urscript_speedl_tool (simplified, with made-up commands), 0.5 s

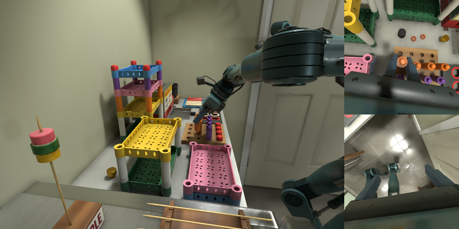R 497 147 912, 0 100 0, 48 0 88, 110. L 94 273 648, -54 82 18, 32 0 95, 21. Base. Camera 379, -1 36 93, 100 2 0

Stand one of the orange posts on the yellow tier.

right: speedl(in_tool([0.000, 0.000, 0.000, 0.00, 0.00, 0.00]), a=5)
right: rq_move(0)
left: speedl(in_tool([0.199, -0.125, -0.080, 0.00, 0.00, 0.00]), a=5)
left: rq_move(255)
set_base([0.000, 0.000, 0.000])
